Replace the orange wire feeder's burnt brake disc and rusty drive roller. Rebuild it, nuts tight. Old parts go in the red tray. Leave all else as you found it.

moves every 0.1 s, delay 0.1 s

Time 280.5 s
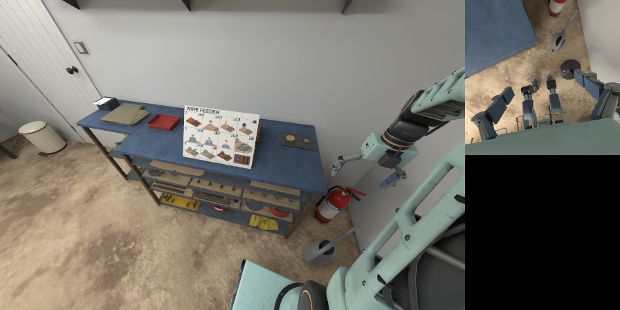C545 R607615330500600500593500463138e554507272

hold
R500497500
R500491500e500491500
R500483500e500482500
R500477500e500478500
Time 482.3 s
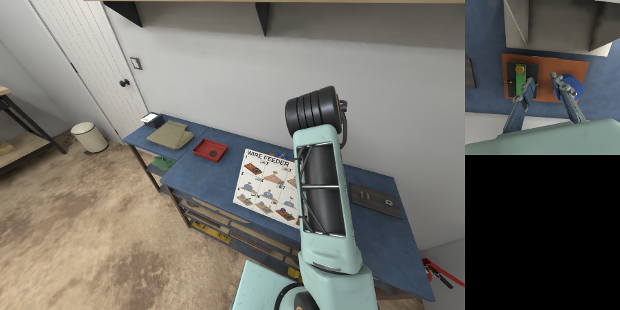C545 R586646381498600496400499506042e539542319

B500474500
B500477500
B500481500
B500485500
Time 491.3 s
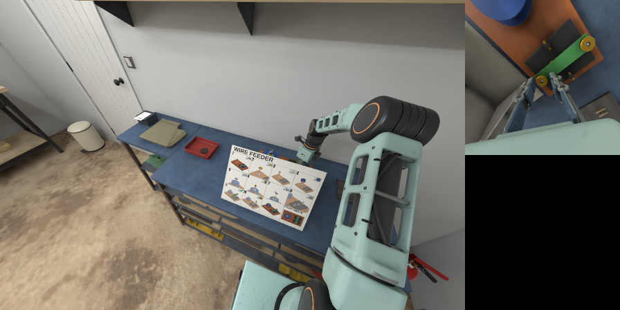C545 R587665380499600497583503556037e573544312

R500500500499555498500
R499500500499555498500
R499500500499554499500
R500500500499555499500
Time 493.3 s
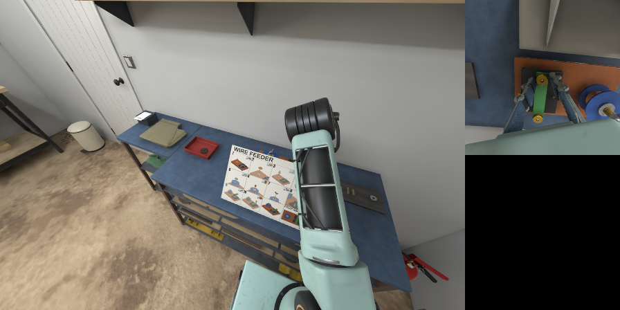C545 R587665380498600497400499506037e541550323

hold
hold
R500500500500499500463
hold
hold
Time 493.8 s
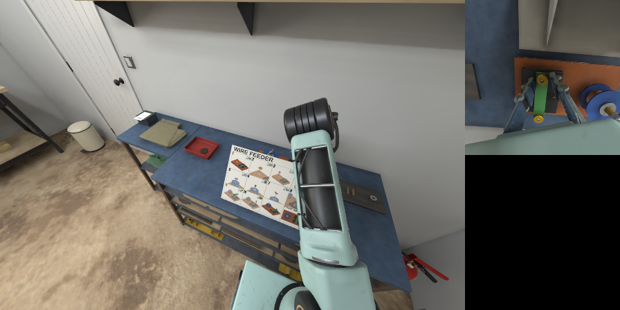C545 R587665380499600497400499506030e541550323

hold
hold
hold
R500500500500495501500
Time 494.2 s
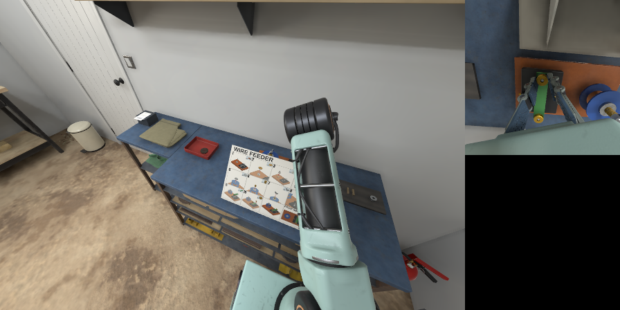C545 R587665380499600497400499506026e541550323

R500500500500487501500
R500500500500473501500e505497498
R500499500501458502500
R500499500501449503500
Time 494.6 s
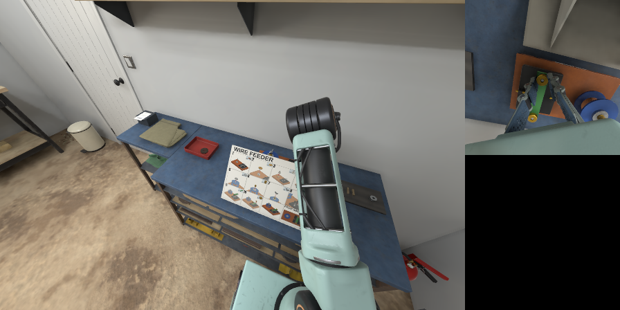C545 R587665380500600496403499476026e543548323

R501499500500446503500
R501499500500445503500
R501499500500445503500
R502499501500445503500
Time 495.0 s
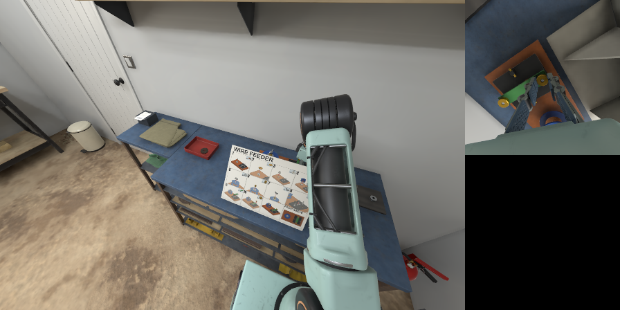C545 R586665380499600497452497412026e550545320

R502499501500446502500
R502499501501446502500
R502499501501446502500
R502499502501446502500
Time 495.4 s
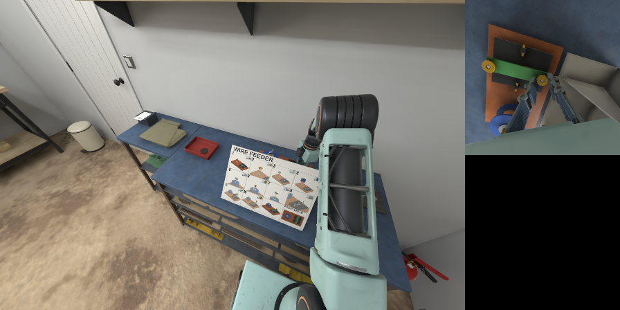C545 R586665380499600496533497406026e557544318

R502499502501446502500
R502499502501446502500
R502499502502445502500
R502499502502445503500
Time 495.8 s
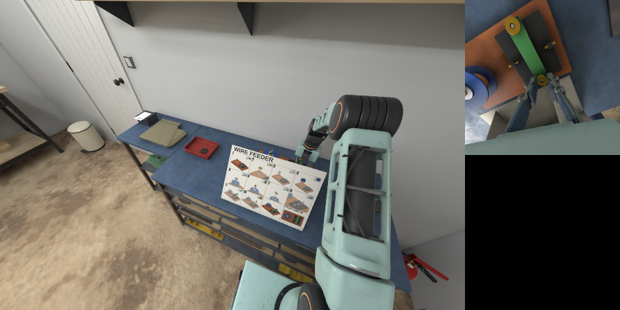C545 R586665379499600495592499461026e564543315

R502499502501446503500
R501499502501446503500
R501499502502445503500
R501499502501445503500
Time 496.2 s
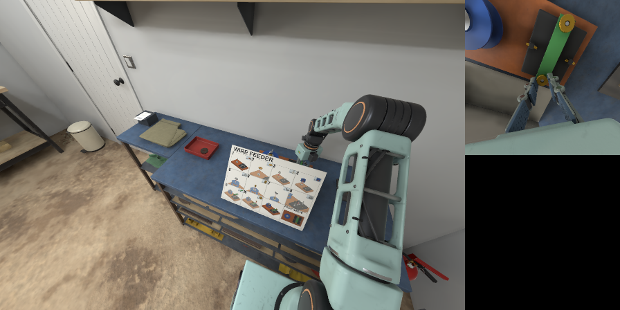C545 R587665379500600496591502542026e571543313

R501499502501445503500
R501499502501446503500
R501499502501446503500
R501499502501446502500
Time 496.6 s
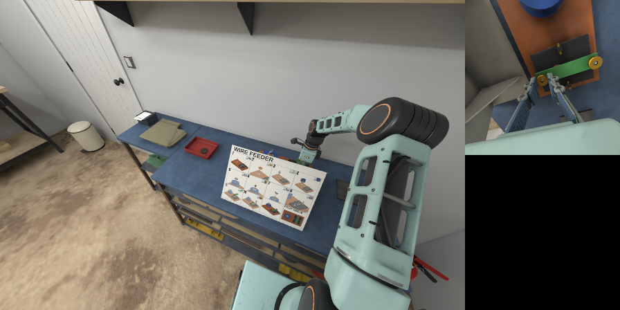C545 R587665380499600497539504592026e577544311

R501499501501446502500
R501499501501446502500
R501499501501445502500
R501499501501453502500
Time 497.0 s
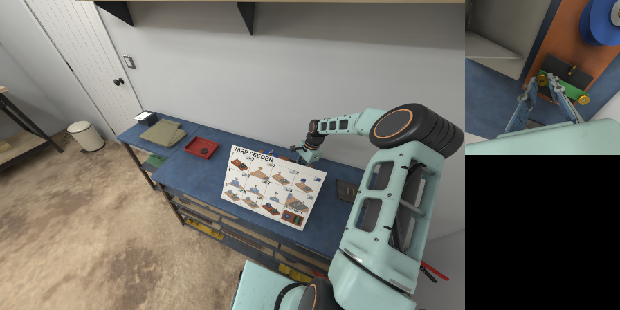C545 R586665380499600496449503586026e585548308

R501499500501466502500
R501499500501480501500
hold
hold
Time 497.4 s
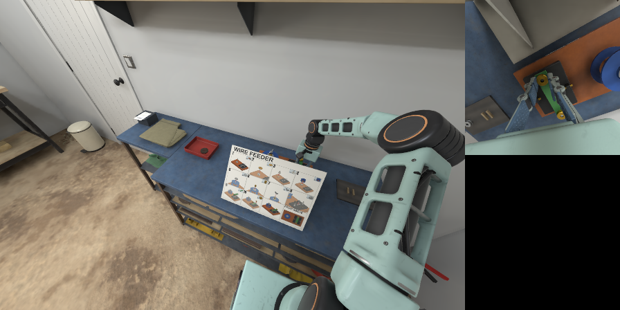C545 R586665380499600496417501556026e588549307

hold
R501499500500500500511
hold
hold
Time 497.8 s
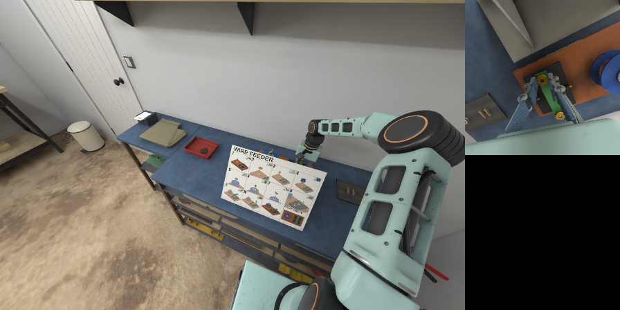C545 R587665380499600496416501555034e588549307

R500501500500501501500
R500501500500506500500
R500500500500514500500
R499500500500527499500
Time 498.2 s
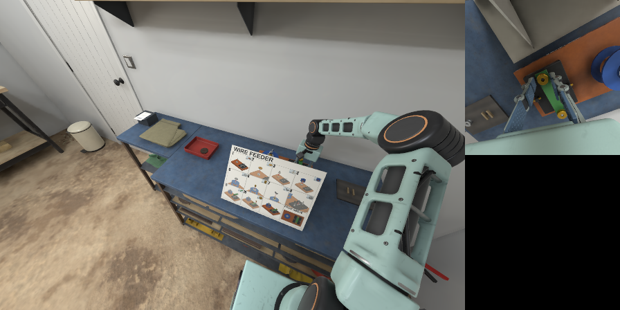C545 R587665380499600497420501560037e588549307

R500500500499542499500
R499500499499551499500
R500500500499555498500
R500500500499555498500
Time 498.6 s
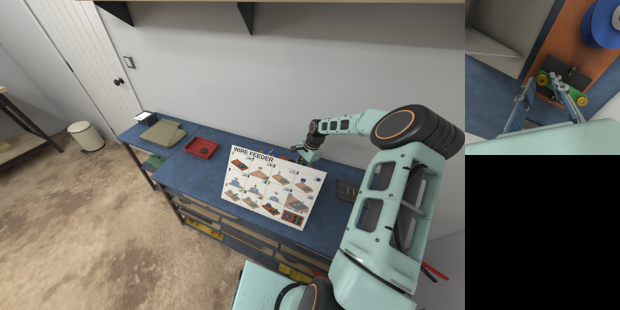C545 R587665380498600497473503596037e584547308

R500500500499555498500
R500500500499554498500
R500499500499554498500
R499500500499555498500
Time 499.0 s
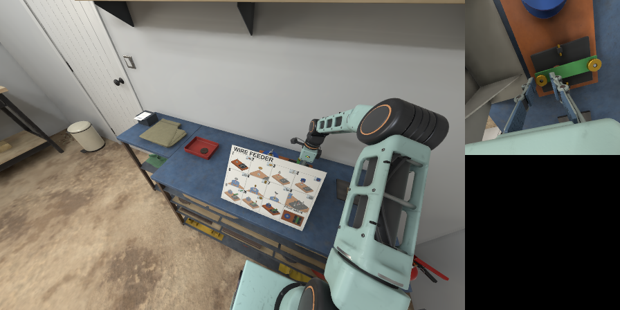C545 R587665380499600496562504578037e575544312

R499500500500555498500
R500500500500554499500
R500500500499553499500
R500500500499555498500
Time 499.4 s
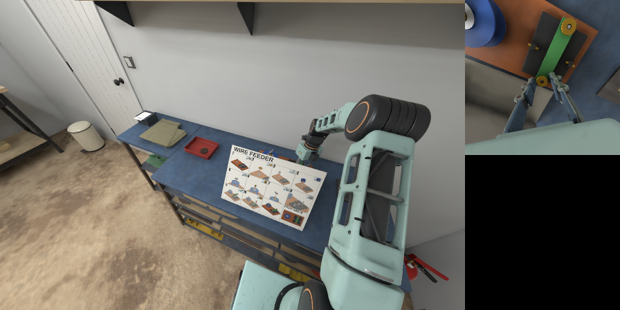C545 R587665380498600497599502516037e570543313

R500500500499554498500
R500500500499554498500
R500500500499554499500
R499500500499554499500
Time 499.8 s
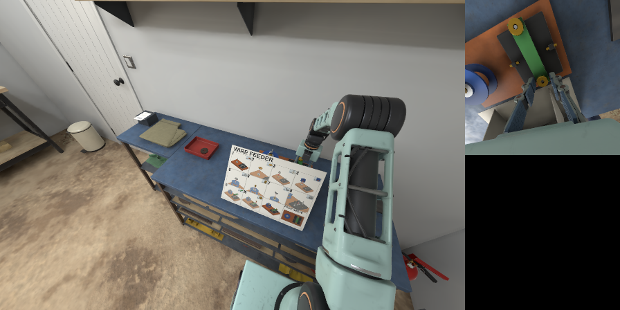C545 R587665380498600496572499430037e561543316

R500500500499555498500
R500501500499554498500
R500501500499555498500
R500500500499555498500
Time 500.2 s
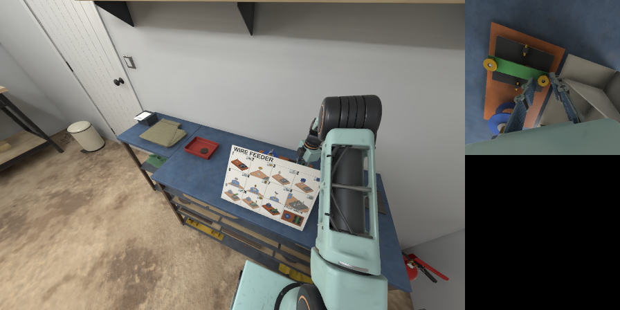C545 R587665380498600496506497400037e556544318

R500500500499555498500
R500500500499554498500
R500500500499553498500
R499500500499555498500
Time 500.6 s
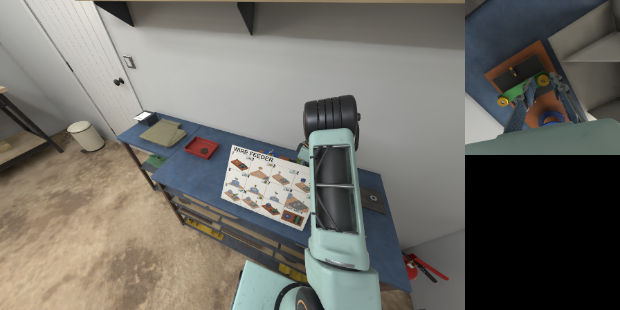C545 R587665380498600496423496437037e547547321

R500500500500554498500
R500501500500546498500e484508505
R500501499499533499500
R499500500499519499500
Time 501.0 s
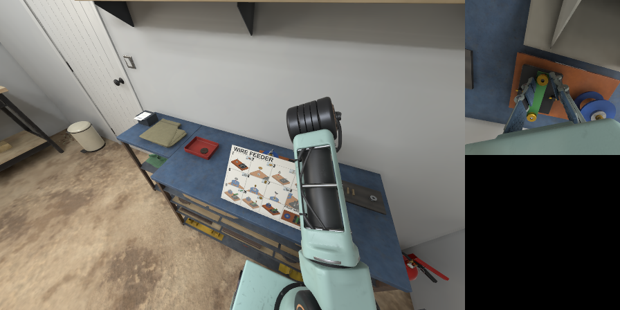C545 R587665380499600497400498495037e542549323

R500500500500508500500
hold
hold
hold
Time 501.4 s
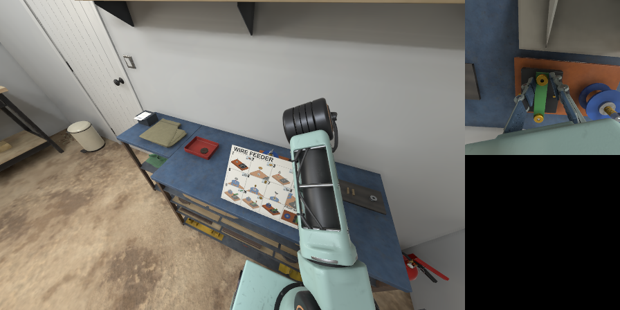C545 R587665380498600497400498507037e540550324

R500500500500500500463
hold
hold
hold
hold
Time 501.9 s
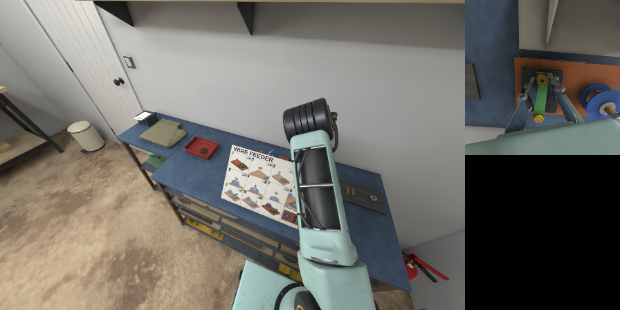C545 R587665380498600497400498507026e541550324

hold
R500500500500495500500
R500500500500486500500
R500500500500473501500
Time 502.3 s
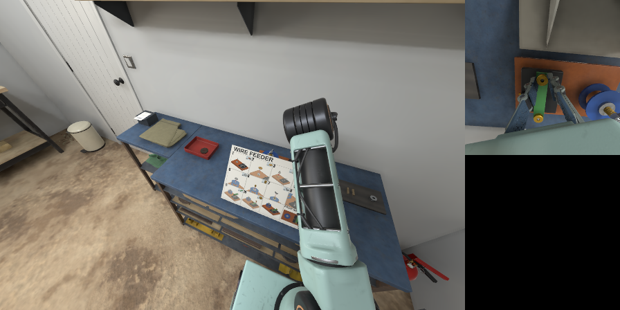C545 R587665380498600497400499504026e541550323

R500499500501458501500
R500499500501449502500
R501499500501445503500
R501499500501445503500
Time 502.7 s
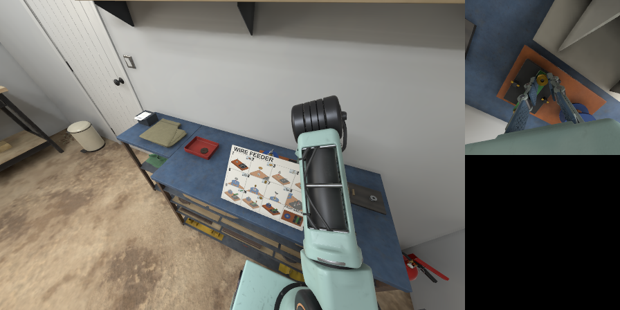C545 R587665380500600496414498448026e544548322

R501499500500445503500
R502499501500445502500
R502499501500446502500
R502499501500445502500
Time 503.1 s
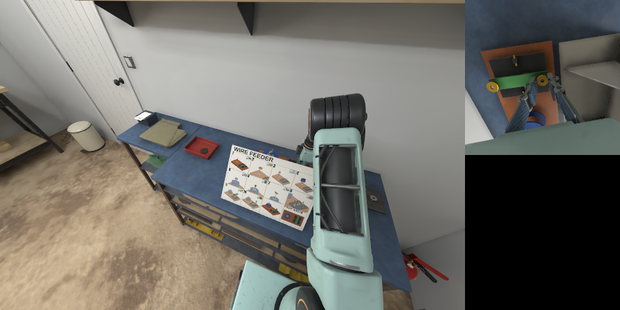C545 R586665380499600497481497402026e551545320

R502499501500446503500
R502499502501446503500
R502499502501446502500
R502499502502444502500
